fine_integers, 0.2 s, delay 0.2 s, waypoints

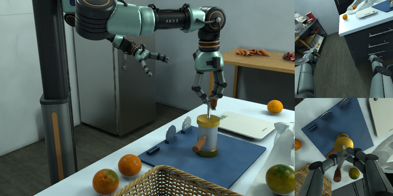R 405 -476 197, 5 0 -100, 96 27 5, 8, tips 0 -12 144, 12 14 146, -12 12 146. L 392 301 114, 68 -59 -44, -73 -58 -36, 126, tips 0 75 145, 12 -74 147, -12 -74 147. Base. Camera 91 -1343 510, 14 94 -33, 99 -15 -1
40484,-47636,19652,18764,24662,464,822,0,-1248,14434,1151,1366,14614,-1152,1203,14583,39171,30137,11380,21509,-13551,15649,12610,0,7514,14544,1151,-7408,14653,-1151,-7408,14653,0,0,0

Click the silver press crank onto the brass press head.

40412,-47553,18249,18839,24738,438,0,0,1684,12674,1151,-1218,13327,-1151,-1186,13398,39153,30115,11414,21510,-13556,15652,12610,0,7516,14543,1152,-7410,14652,-1151,-7410,14652,-20,-28,3
